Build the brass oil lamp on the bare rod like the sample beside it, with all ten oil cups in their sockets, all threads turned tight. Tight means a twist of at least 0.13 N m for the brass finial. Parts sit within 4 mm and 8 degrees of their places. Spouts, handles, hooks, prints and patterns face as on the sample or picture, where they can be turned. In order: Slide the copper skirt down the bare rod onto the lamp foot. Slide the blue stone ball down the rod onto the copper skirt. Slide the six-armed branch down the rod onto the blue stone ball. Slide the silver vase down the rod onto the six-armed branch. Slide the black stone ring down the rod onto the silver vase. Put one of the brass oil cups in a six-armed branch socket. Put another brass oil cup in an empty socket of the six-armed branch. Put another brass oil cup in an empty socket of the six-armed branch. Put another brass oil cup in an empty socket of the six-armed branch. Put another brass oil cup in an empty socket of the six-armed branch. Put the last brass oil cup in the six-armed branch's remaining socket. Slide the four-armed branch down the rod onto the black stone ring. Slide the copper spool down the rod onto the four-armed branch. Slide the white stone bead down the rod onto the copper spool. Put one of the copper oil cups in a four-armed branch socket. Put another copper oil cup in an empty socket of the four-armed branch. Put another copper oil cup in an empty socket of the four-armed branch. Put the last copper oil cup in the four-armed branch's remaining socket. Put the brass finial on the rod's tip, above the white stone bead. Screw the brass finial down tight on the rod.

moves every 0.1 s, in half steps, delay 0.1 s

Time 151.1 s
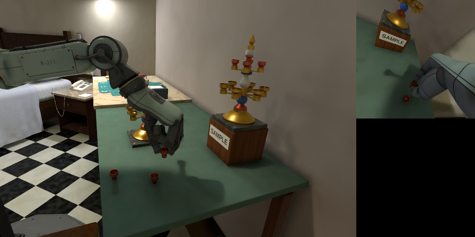C522 R493563370501600499598499481005t519540649i521576650m508552579r487549571e377516365

R481444581m500501497r500501498
R476444582
R471446580m500501499r500502499
R465448579
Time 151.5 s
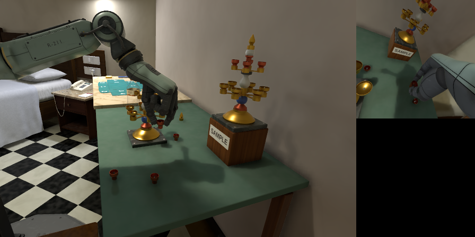C522 R488550388501600499598499481006t519540649i521576650m508553576r487550568e378516363

R461452579
R456456579
R454460576
R456468570
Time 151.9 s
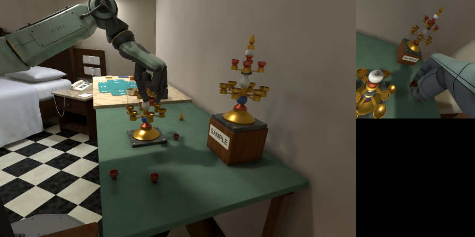C522 R480541403501600500598499481006t519540649i521576650m508554576r487552568e381516362

R460478561
R471492545
R481504527
R491506512
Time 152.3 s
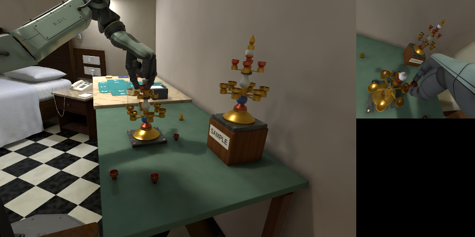C522 R470536416501600500598499481006t519540649i521576650m508554576r487552568e384516363

hold
hold
hold
R498506501
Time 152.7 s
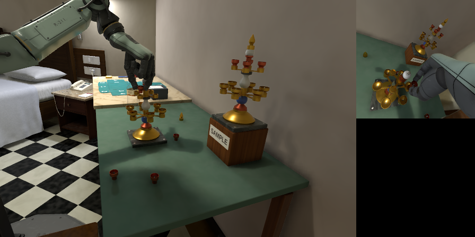C522 R470537417500600500598500481006t519540649i521576650m508554576r487552568e384516363

R497514502498500501500
R497516502
R498514501
R499508498
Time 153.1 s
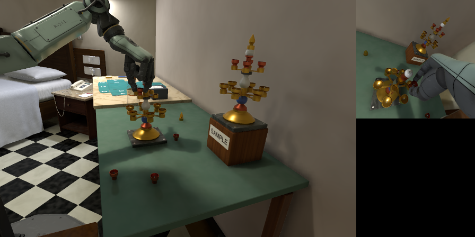C522 R469539418500600499598500482006t519540649i521576650m508554576r487552568e384516363

hold
R500500500
hold
Rt501507498i501493498
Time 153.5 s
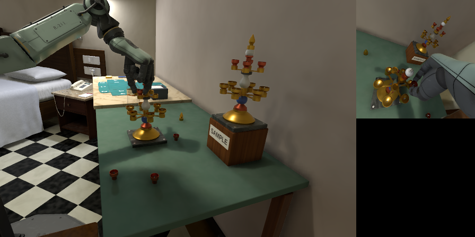C522 R469540417500600499598500481006t519540649i521576650m508554576r487552568e383516362

Rt500502499i500498499
Rt500499500i500501500
hold
Rt500499500i500501500
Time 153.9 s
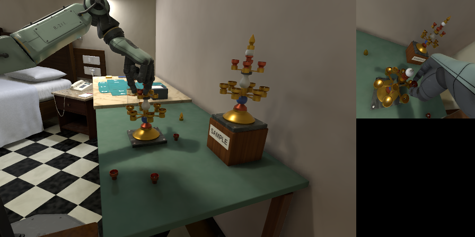C522 R469540417500600499598500481008t519538649i521578650m508554576r487552568e383516362

Ri500501500
Rt500497500i499503500
Rt500493500i499505500m500499503r500499503
Rm500497505r500499506
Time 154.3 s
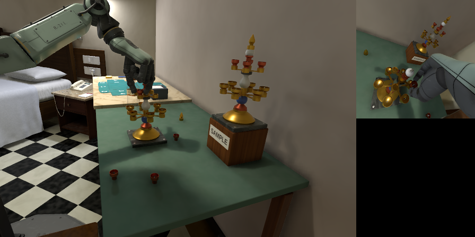C522 R469540417500600499598500481013t519535649i520581650m508553577r487552569e383516362

Ri500501500m500498509r500499506
Ri500499500m500500507r500499506
Rm500500503r500498505
Rm500500503r500498505
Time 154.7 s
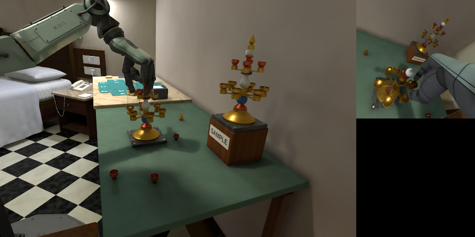C522 R469540417500600499598500481017t519531649i520582650m508551585r487549577e383516362

Rm500500503
Rm500501504
R501500497t501498500i500501500m500501502
R500494493498502501500t500495500i499504500m500501502
